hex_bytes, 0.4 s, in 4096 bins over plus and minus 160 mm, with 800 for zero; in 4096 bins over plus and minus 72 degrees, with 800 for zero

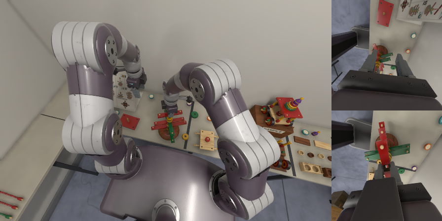R 24 664 369, -1 100 -1, -19 0 98, 22. L -134 561 443, 0 100 0, 25 0 97, 53. Base. Camera 914, 0 86 50, 100 0 0

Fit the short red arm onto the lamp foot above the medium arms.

81B807872800800800E078008008008008008006F5800800800
